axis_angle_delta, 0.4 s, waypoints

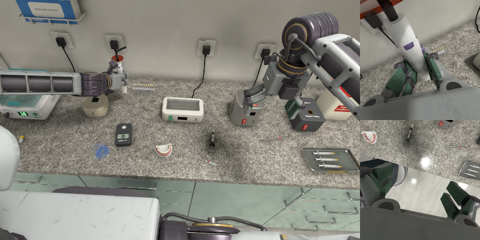R 418 -444 319, 0 0 -100, 0 -100 0, 112. L 736 67 154, 83 -19 -53, -22 -98 0, 24. Camera 11 -194 743, 65 -1 -76, 4 -100 4

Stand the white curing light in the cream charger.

right position: 0.0 0.0 0.0; rotation: -0.91 -0.42 -0.04 0.1
left position: -6.7 9.9 -0.1; rotation: 0.34 0.75 0.57 0.2; gripper: 1.2
